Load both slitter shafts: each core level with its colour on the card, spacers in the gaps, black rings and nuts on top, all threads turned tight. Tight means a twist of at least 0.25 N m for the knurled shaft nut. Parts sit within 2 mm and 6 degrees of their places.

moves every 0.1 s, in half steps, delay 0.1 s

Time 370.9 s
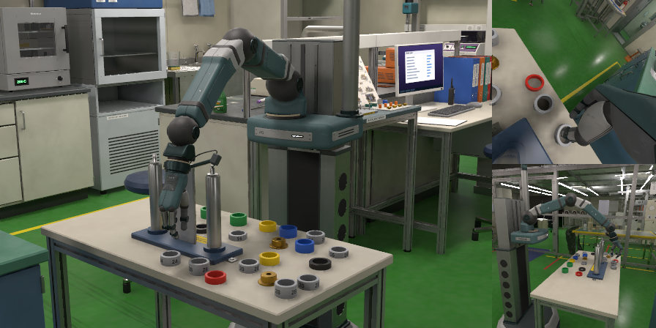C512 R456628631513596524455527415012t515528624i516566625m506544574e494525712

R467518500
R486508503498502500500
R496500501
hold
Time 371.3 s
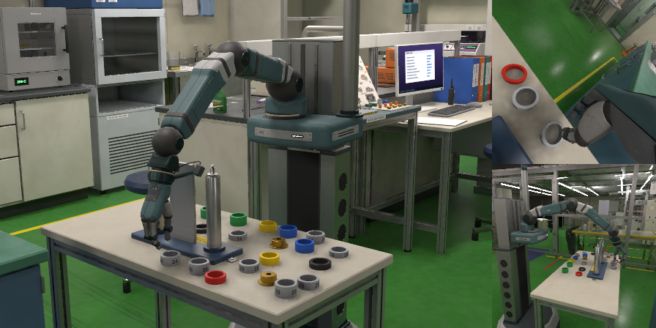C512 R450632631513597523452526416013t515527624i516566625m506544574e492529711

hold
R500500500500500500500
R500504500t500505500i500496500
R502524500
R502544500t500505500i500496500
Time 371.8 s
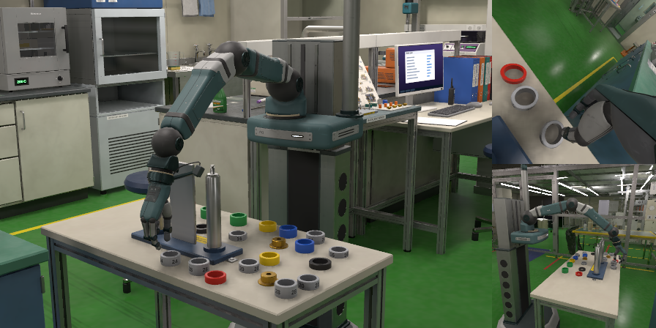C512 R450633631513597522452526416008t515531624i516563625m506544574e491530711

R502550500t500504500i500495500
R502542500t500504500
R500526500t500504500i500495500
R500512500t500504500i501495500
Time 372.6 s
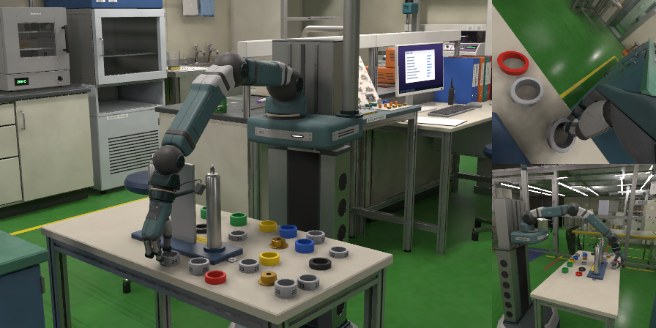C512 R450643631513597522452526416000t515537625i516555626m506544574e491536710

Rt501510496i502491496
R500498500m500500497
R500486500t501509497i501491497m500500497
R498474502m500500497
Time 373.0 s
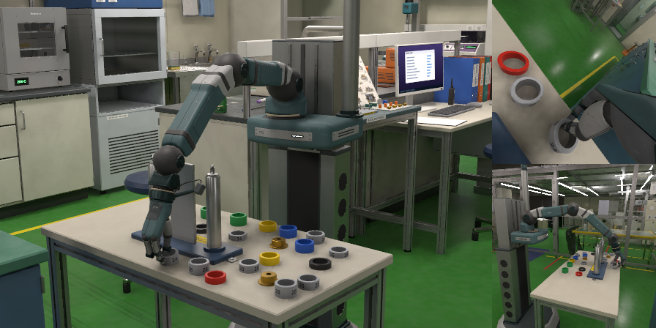C512 R450642631513597522452526416000t515539623i517555625m506544570e491536710

R485462519t501508498m500500497
R469456541502504500500m500500497
R452454567502508500500
R439456585502510502500m500500497
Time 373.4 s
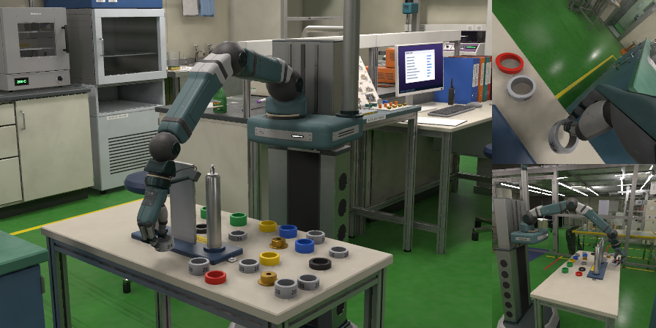C512 R444633639513597523449526418000t515538624i516554625m506544567e489525715

R434458597502510502500
R432460601502512502500m500500497
R435464605499512504500
R438466608497512507500
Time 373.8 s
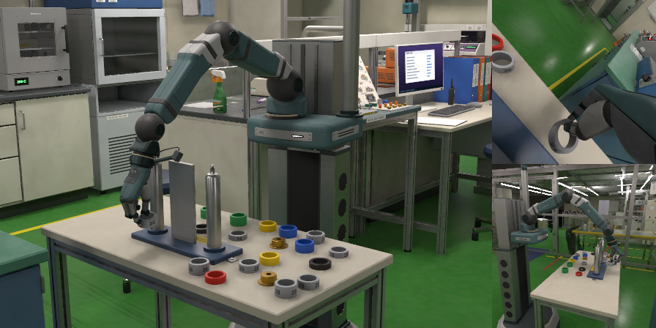C512 R429624663512597521441524423000t515538624i516554625m506544564e483512726

R443474613496514509500
R446484617494514511500
R450504620491518514500
R452524618487522517500
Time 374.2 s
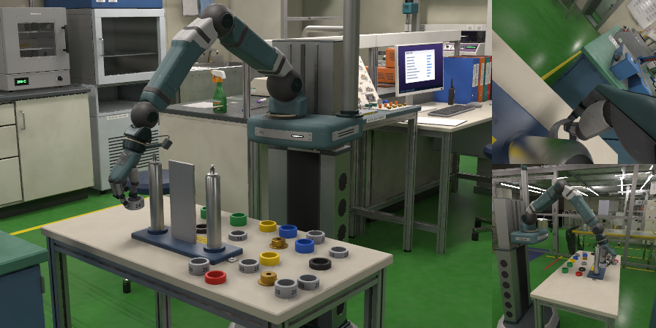C512 R419621684506599515431515429000t515539624i516554625m506544563e480502739

R450548598486528511500
R447568574487530505500
R454574544490526500500
R465566521493518497500
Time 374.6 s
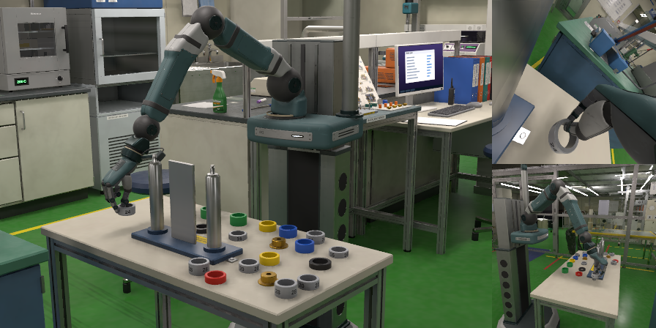C512 R409634700503600505417505444000t515538624i516554625m506544563e471508744

R482548510496510499500
R493532505
R498518502
R500508500500500500500
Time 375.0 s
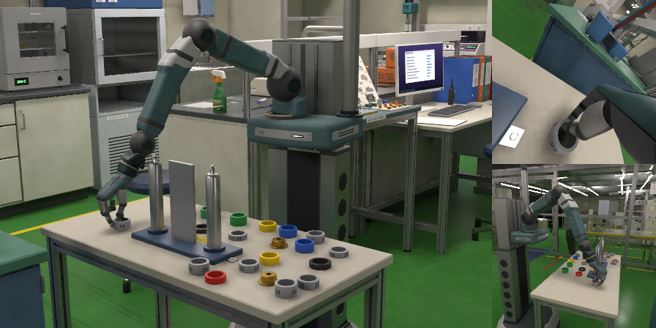C512 R407642701504600503415505448000t515538624i516554625m506544563e468514743

hold
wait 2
R500502500t501504499i501495499
Rt501500500i500499500
Rt500498500i500502500
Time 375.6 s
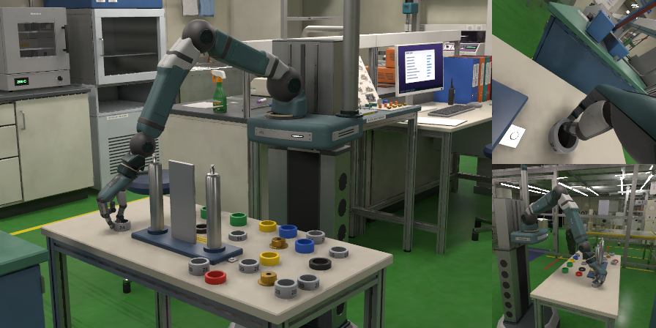C512 R407643701504600503415505448000t515538624i516555626m506544563e468514743

R500498500t500496500i499504500
R500486500t500490500i499512499m500500502
R502472502t500482500i499518499m500498504
R518458511t500487500i499514500m500499507
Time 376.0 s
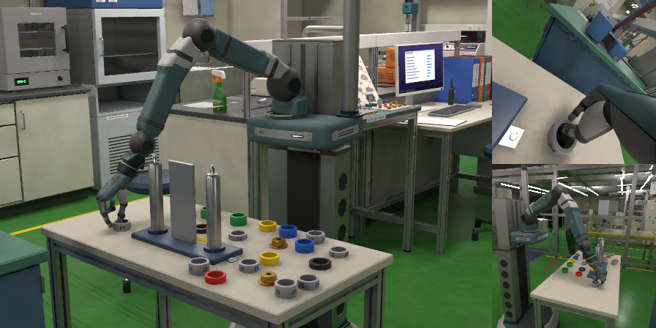C512 R407639701504600503415505448016t515525624i515569625m506543566e469512743

R541450520500498502500m500500504
R570446535498498502500m500501506
R595448546498498502500
R610448550498496502500m500500502
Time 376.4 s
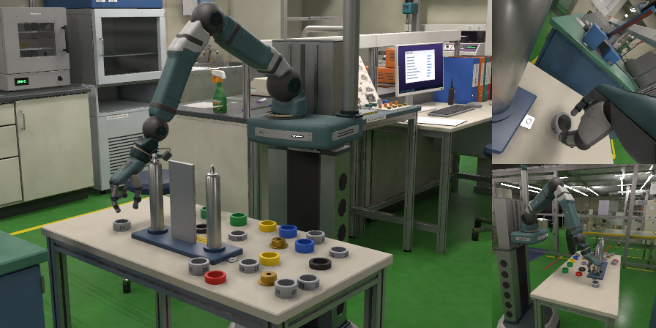C512 R424627709502600501416502446023t515521624i515573626m506543573e477498748

R614448549498496502500m500500502
R609452546498496500500
R602456543500496500500
R582464535500496500500
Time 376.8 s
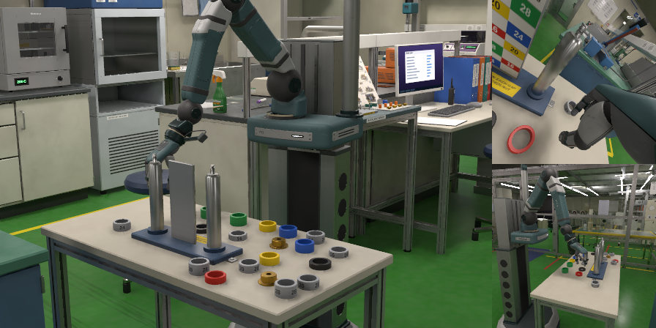C512 R444618718500600500417500444023t515521624i515573626m506543574e492483755

R560472525500496500500
R535486511
R515494503
hold
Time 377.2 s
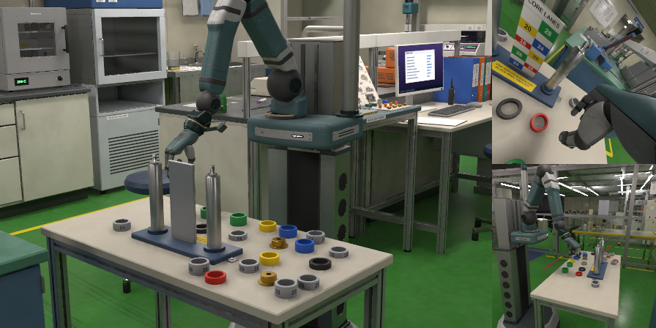C512 R453614721500600500418500442023t515520624i515573626m506543574e499479759

hold
hold
B500500498
B500500493
B500500486
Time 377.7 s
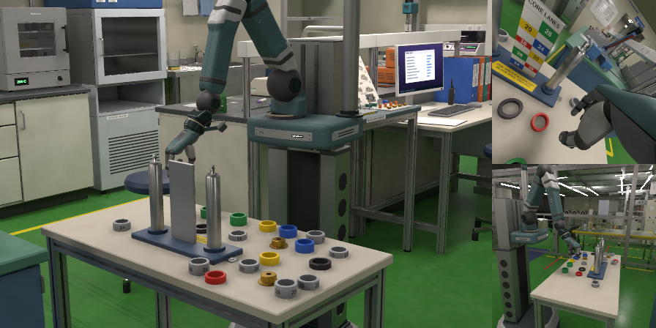C512 R452614722500600500418500443023t515520624i515573626m506543574e498479759

B500500478
B500500470
R500500502 B500500463
B500500457
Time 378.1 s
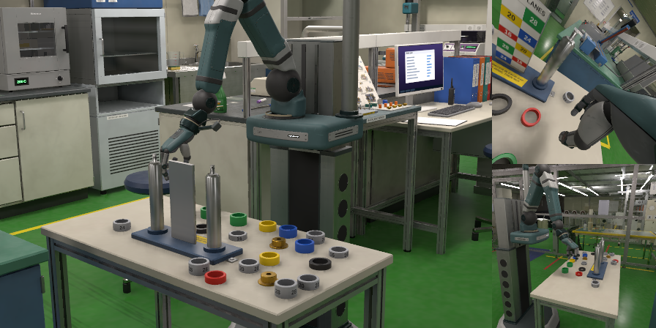C512 R446614730500600500413500450023t515521624i515573626m506543574e496479763

B500500450
R498500500 B500500444
B500500439
B500500434
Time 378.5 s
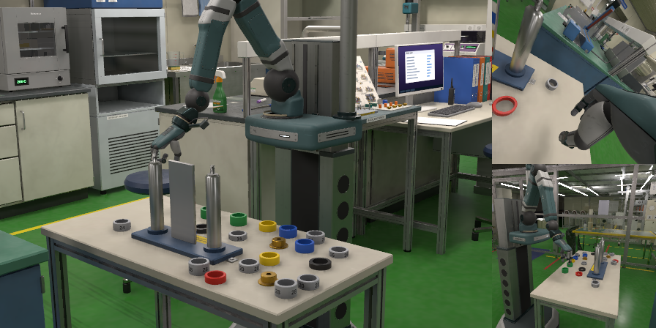C512 R437614746500600500406500465023t515521624i515573626m506543574e491479771

B500500430
B500500426
B500500422
R500500502 B500500419
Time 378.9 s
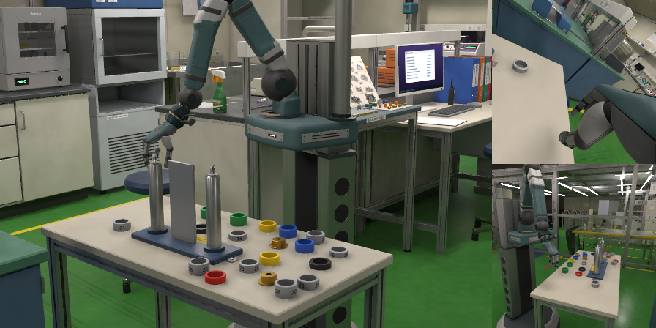C512 R429614770500600500401500486023t515521624i515573626m506543574e487479782

B500500418
B500500417
B500500416
B500500416
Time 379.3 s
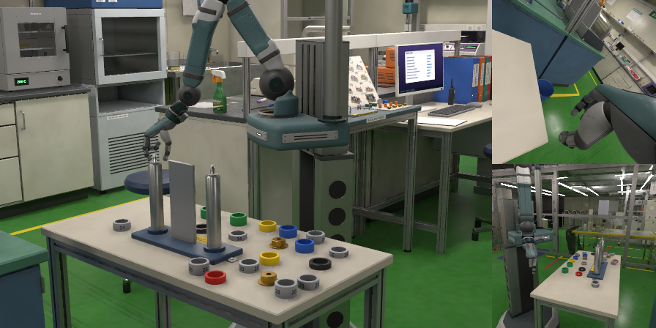C512 R427614803500600500401500515023t515521624i515573626m506543574e485479796

B500500417
B500500418
B500500420
B500500423
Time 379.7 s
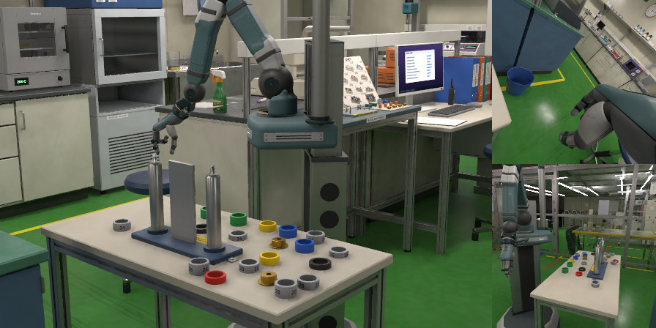C512 R431614827500600500407500536023t515521624i515573626m506543574e487479809

B500500427
B500500431
R500500500 B500500435
B500500440
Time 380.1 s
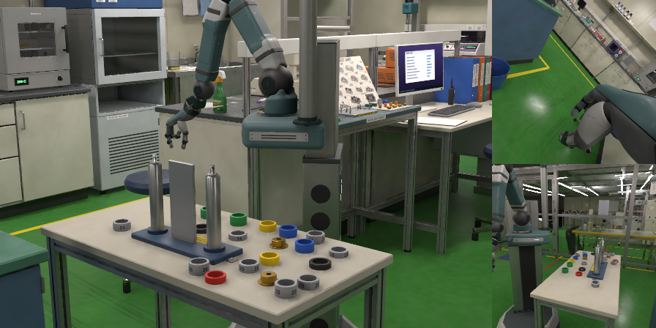C512 R440614849500600500416500555023t515521624i515573626m506543574e492479820

B500500447
B500500453
R500500500 B500500459
B500500466
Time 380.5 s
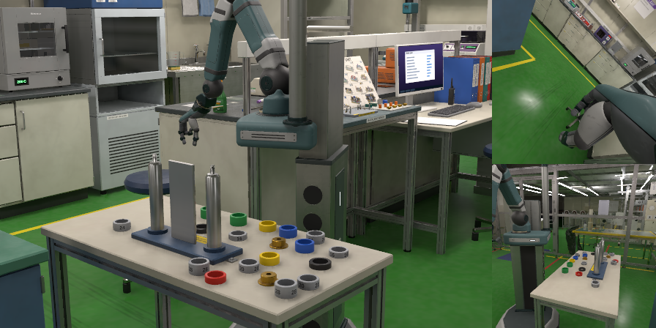C512 R449614864500600500425500566023t515521624i515573626m506543574e496479827

B500500473
B500500480
R500500498 B500500488
hold
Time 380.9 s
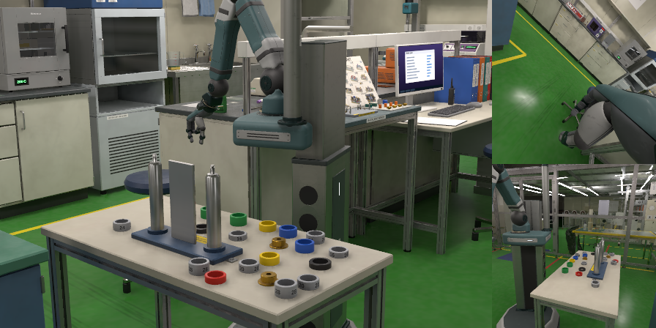C512 R454614869500600500429500571023t515521624i515573626m506543574e498479830

hold
hold
B497500499
B489500498
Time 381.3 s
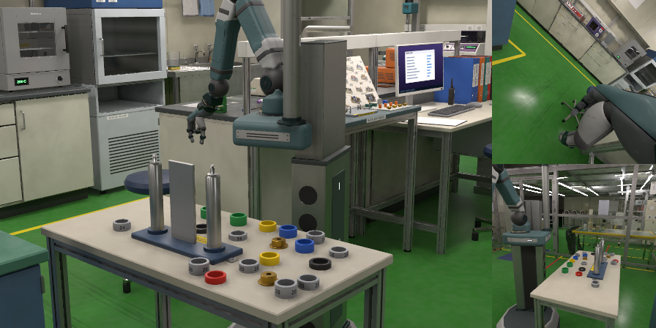C512 R454614869500600500429500571023t515521624i515573626m506543574e499479830

B478500496
B467500495
B456500493
B447500492
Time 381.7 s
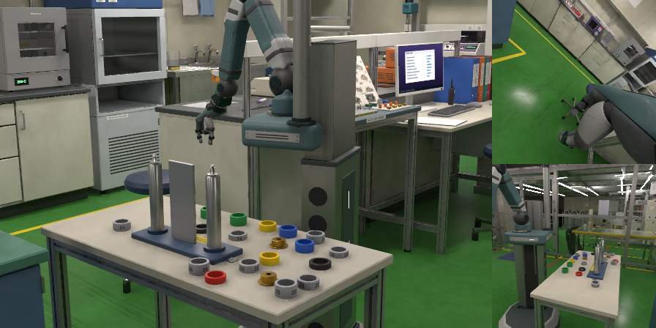C512 R467614865500600500430500572023t515521624i515573626m506543574e511479825

B441501490
B437501489
B435501491
B434500492
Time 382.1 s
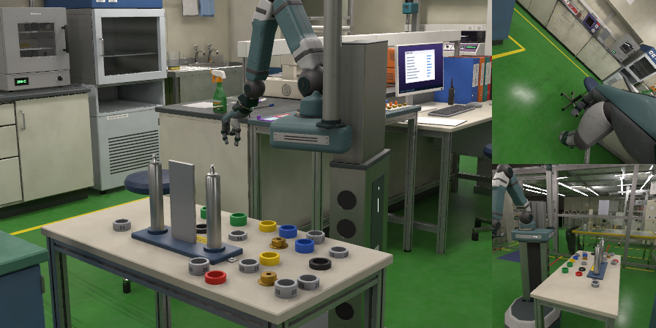C512 R494614855500600500433500574023t515521624i515573626m506543574e536479814

B436501491
B441501490
B448500492
B455500495
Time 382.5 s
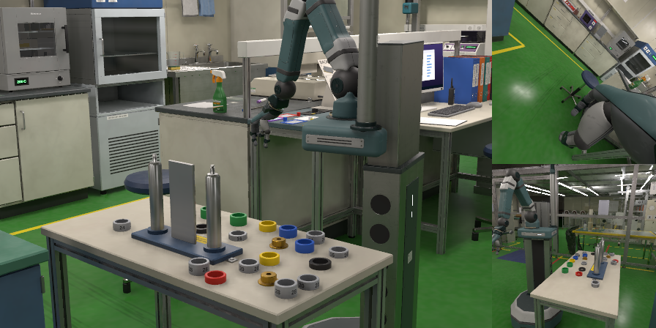C512 R518614845500600500435500576023t515521624i515573626m506543574e560479803

B465500494
B476500495
B488500498
B497500502
